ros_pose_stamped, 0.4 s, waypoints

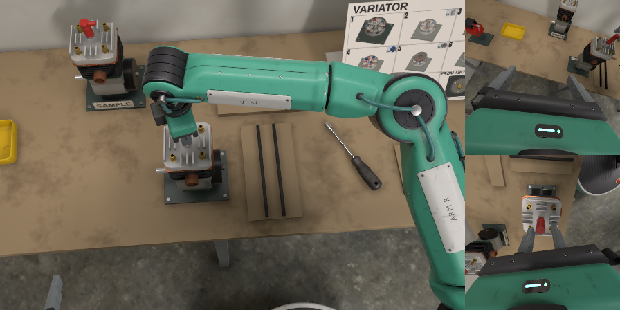R 672 -32 302, -1 -1 -100, -96 28 1, 36. L 546 352 363, 72 -29 -64, -38 -93 -1, 110. Base. Camera 305 87 1113, 31 -20 -93, -55 -83 -1
right_pose: {position: {x: 0.6723, y: -0.0323, z: 0.3018}, orientation: {x: 0.598, y: -0.802, z: 0.000, w: 0.009}}
right_gripper: {position: 0.0358}
left_pose: {position: {x: 0.5458, y: 0.3517, z: 0.3626}, orientation: {x: 0.887, y: -0.175, z: 0.420, w: 0.079}}
left_gripper: {position: 0.1100}
base: {forward: 0.0000, left: 0.0000, turn_left: 0.000}

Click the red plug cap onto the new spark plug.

right_pose: {position: {x: 0.6102, y: 0.0038, z: 0.3460}, orientation: {x: 0.598, y: -0.801, z: 0.000, w: 0.009}}
left_pose: {position: {x: 0.5458, y: 0.3516, z: 0.3626}, orientation: {x: 0.887, y: -0.175, z: 0.420, w: 0.079}}
